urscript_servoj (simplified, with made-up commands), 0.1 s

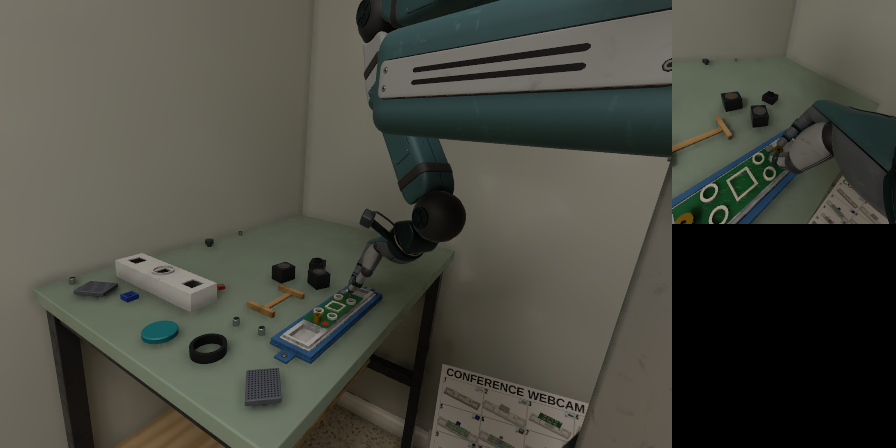R joints 6 83 136 -84 42, 369 4 851, 30 37 -88, 79 -61 1, 3, tips 16 34 124, 16 60 125, 7 45 66. Torso joints 837. Base. Camera -107 387 1133, 79 -55 -26, -55 -83 8
servoj([0.0984, 1.4454, 2.3687, -1.4723, 0.7325])
rq_move(246)
set_thumb([0.016, 0.034, 0.124])
set_index([0.016, 0.060, 0.125])
set_middle([0.007, 0.045, 0.066])
set_torso([0.837])
set_base([0.000, 0.000, 0.0000])

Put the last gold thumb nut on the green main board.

servoj([0.0966, 1.4571, 2.3562, -1.4715, 0.7334])
rq_move(255)
set_thumb([0.016, 0.037, 0.123])
set_index([0.016, 0.056, 0.124])
set_base([0.000, 0.000, 0.0001])
